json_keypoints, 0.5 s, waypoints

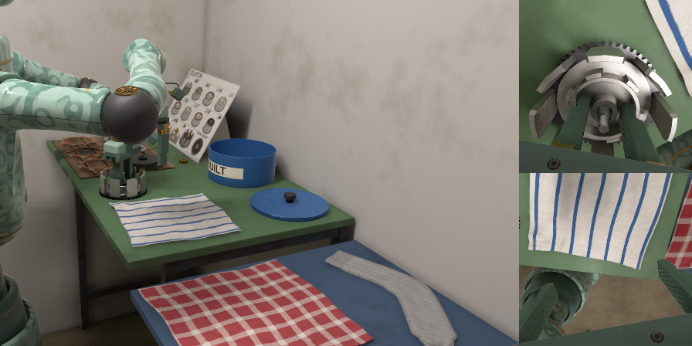R 406 -176 187, 0 0 -100, 43 -90 0, 110. L 405 74 32, -1 0 -100, -70 -71 1, 33. Base. Camera 146 -1289 537, 42 85 -32, 90 -42 7
{"right": {"points": [406.6, -176.1, 307.2, 378.3, -117.4, 187.3, 434.7, -234.5, 187.0]}, "left": {"points": [405.6, 74.4, 151.8, 386.0, 55.4, 32.0, 423.2, 93.0, 31.7]}, "base": [0.0, 0.0, 0.000]}

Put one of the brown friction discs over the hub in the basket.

{"right": {"points": [406.1, -177.0, 307.1, 378.6, -117.1, 187.6, 434.5, -234.4, 186.7]}, "left": {"points": [404.5, 83.4, 199.7, 378.1, 57.2, 79.9, 429.4, 109.3, 79.5]}, "base": [0.0, 0.1, 0.000]}
